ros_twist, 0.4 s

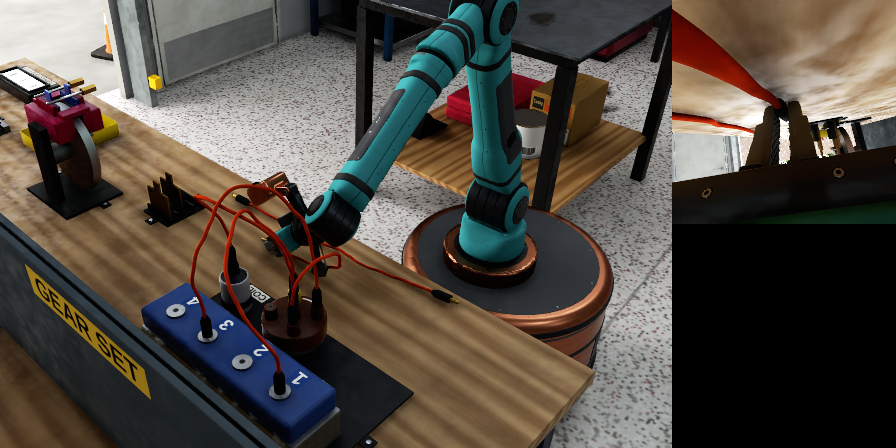R 733 154 16, 33 -70 -64, 90 43 0, 10. Camera 1065 1336 929, -30 -76 -58, -93 38 -1

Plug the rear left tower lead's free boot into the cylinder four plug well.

twist: {linear: {x: 0.015, y: 0.005, z: 0.051}, angular: {x: 0.13, y: -0.01, z: -0.02}}
gripper: {position: 0.000}
